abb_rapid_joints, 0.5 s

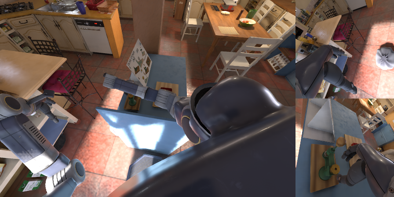R joints 16 47 -59 65 3 -105 105, 564 -216 1046, 0 -1 -100, 23 -97 1, 47, tips 14 16 124, 24 77 125, 6 78 125, -10 40 62, -22 39 56. L joints 0 37 -1 102 0 -101 1, 545 190 1209, 0 0 -100, -100 0 0, 96, tips 15 12 123, 21 -106 124, 4 -106 125, -13 -107 122, -28 -104 102. Torso joints 813. Base. Head -36 56. Camera 93 -41 1663, 46 -33 -83, -58 -81 0
T_ROB_R: MoveAbsJ [16.5,47.2,-58.8,64.8,2.9,-105.0,105.1], vmax, fine, tool0;
T_ROB_R: g_MoveTo 46.9;
T_ROB_R: Set_thumb [14.3,15.6,124.2];
T_ROB_R: Set_index [24.2,77.2,125.2];
T_ROB_R: Set_middle [6.1,77.8,125.4];
T_ROB_R: Set_ring [-9.8,40.1,61.7];
T_ROB_R: Set_little [-21.7,39.1,55.9];
T_ROB_L: MoveAbsJ [0.0,36.6,-1.0,101.5,0.0,-101.1,1.0], vmax, fine, tool0;
T_ROB_L: g_MoveTo 96.0;
T_ROB_L: Set_thumb [15.0,12.0,123.1];
T_ROB_L: Set_index [21.1,-105.7,124.2];
T_ROB_L: Set_middle [4.0,-106.2,125.3];
T_ROB_L: Set_ring [-12.6,-106.9,121.5];
T_ROB_L: Set_little [-28.2,-104.4,102.2];
Set_torso [813.1];
Set_base [0.0,0.0,0.0];
Set_head [-35.5,55.6];

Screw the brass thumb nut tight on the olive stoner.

T_ROB_R: MoveAbsJ [26.6,51.4,-62.2,84.6,7.3,-106.3,82.2], vmax, fine, tool0;
T_ROB_R: g_MoveTo 46.5;
T_ROB_R: Set_thumb [14.2,15.6,124.2];
T_ROB_R: Set_index [24.4,77.0,125.2];
T_ROB_R: Set_middle [6.0,78.0,125.4];
T_ROB_R: Set_ring [-9.8,40.1,65.7];
T_ROB_R: Set_little [-21.1,39.1,59.4];
T_ROB_L: MoveAbsJ [0.0,36.6,-1.0,101.4,0.0,-101.0,1.0], vmax, fine, tool0;
Set_head [-35.4,55.6];
